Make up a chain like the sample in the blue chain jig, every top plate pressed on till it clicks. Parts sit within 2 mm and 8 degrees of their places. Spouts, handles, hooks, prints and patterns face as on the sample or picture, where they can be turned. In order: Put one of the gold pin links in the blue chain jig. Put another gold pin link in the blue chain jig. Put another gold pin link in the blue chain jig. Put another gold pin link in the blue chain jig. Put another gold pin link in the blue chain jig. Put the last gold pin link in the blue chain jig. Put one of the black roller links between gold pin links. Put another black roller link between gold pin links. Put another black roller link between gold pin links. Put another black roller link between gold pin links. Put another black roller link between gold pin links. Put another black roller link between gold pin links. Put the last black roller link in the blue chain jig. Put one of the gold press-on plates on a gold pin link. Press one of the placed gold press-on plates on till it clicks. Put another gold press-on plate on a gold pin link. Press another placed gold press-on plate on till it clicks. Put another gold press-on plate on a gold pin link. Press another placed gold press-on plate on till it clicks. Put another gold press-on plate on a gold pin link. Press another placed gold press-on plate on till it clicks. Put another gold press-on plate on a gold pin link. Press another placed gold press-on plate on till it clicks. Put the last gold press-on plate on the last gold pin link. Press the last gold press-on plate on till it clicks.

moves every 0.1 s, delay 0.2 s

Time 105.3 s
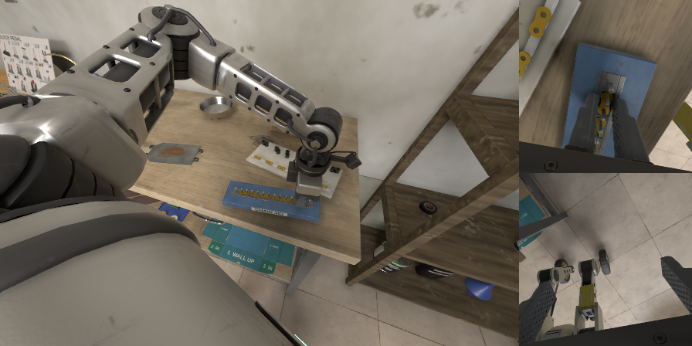C548 R606551252500600500578500438110e604488180 L526600317500600500481500402016e463520341 E539548

L500487500
L499485503500502500507
L497489508500504500500
L494493519500506500500
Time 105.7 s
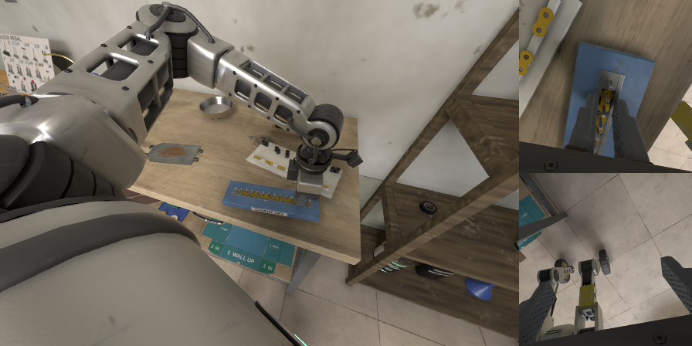C548 R606551252500600500578500438110e604488180 L526598317500600500480500402016e462519341 E539548

L490496530500508500500
L487498539500508500500
L485499544500508500500
L484500545500508500500e480500498
